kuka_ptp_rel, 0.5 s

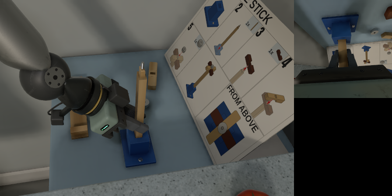R joints -51 47 -40 121 -13 -23 47, 604 134 97, 72 0 -70, 0 100 0, 21. Torso joints 514. Camera 517 -213 574, 18 64 -75, 98 -21 6

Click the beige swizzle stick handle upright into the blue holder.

PTP_REL {A1 0.00, A2 -0.17, A3 -0.01, A4 0.08, A5 0.06, A6 0.04, A7 -0.16}
GRIP(0.4)
